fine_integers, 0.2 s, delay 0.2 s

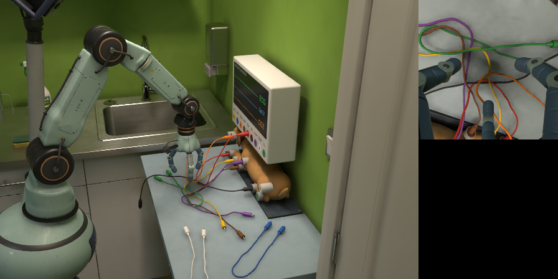R 416 122 80, 0 0 -100, 0 100 0, 80, tips 0 -48 146, 42 24 147, -42 25 146. Camera 130 -1302 887, 23 88 -43, 97 -25 -1
41634,12158,7964,34,31402,-61,8037,0,-4806,14608,4155,2370,14677,-4201,2455,14638

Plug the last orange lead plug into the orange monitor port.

41646,13130,11790,25,31414,-52,8066,0,-4901,14586,4182,2374,14675,-4188,2458,14644
